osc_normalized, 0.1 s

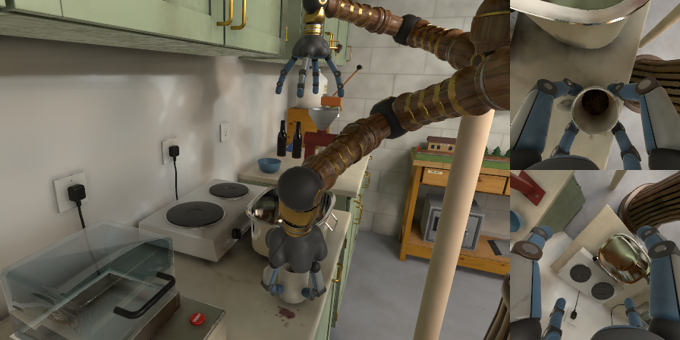R 596 -325 455, 0 0 -100, 0 100 0, 195, tips 0 -110 179, 109 0 179, 0 109 179, -109 0 179. L 483 165 54, 9 -36 -93, -51 -82 26, 66, tips 0 44 177, 43 -1 177, 0 -42 177, -43 0 177. Camera 329 789 516, 36 -88 -30, -92 -39 2

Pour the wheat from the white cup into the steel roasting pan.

[0.000, 0.000, 0.000, 0.000, 0.000, 0.000, -1.00, 0.000, 0.000, 0.000, 0.000, 0.000, 0.000, 0.000, 0.000, 0.000, 0.000, 0.000, 0.000, 0.001, -0.006, 0.086, 0.000, 0.000, 0.000, 0.47, 0.000, 0.000, 0.000, 0.000, 0.000, 0.000, 0.000, 0.000, 0.000, 0.000, 0.000, 0.000]
